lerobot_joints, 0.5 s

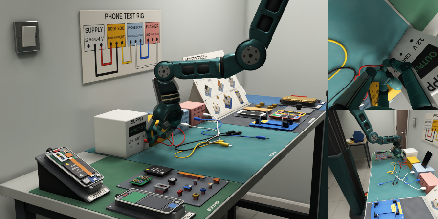R joints -26 14 72 4 -96 23, 462 164 38, 48 2 -88, 88 4 48, 15, tips 0 29 106, 6 4 150, -10 6 153. Torso joints 819. Base. Camera -381 1265 454, 57 -79 -22, -81 -59 -1
{"j1.pos": -25.7, "j2.pos": 13.9, "j3.pos": 71.7, "j4.pos": 4.5, "j5.pos": -96.3, "j6.pos": 23.2, "grip.pos": 10, "thumb_x.pos": 0.0, "thumb_y.pos": 29.4, "thumb_z.pos": 106.2, "index_x.pos": 6.2, "index_y.pos": 3.6, "index_z.pos": 150.1, "middle_x.pos": -9.8, "middle_y.pos": 5.7, "middle_z.pos": 152.6, "t1.pos": 818.8, "forward.pos": 0.0, "left.pos": 0.0, "turn_left.pos": 0.0}

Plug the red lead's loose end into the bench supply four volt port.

{"j1.pos": -25.9, "j2.pos": 13.5, "j3.pos": 72.5, "j4.pos": 4.1, "j5.pos": -95.5, "j6.pos": 23.3, "grip.pos": 13, "thumb_x.pos": 0.0, "thumb_y.pos": 29.3, "thumb_z.pos": 105.9, "index_x.pos": -13.6, "index_y.pos": -8.3, "index_z.pos": 134.2, "middle_x.pos": 7.8, "middle_y.pos": -4.1, "middle_z.pos": 141.9, "t1.pos": 818.7, "forward.pos": 0.1, "left.pos": 0.0, "turn_left.pos": 0.0}
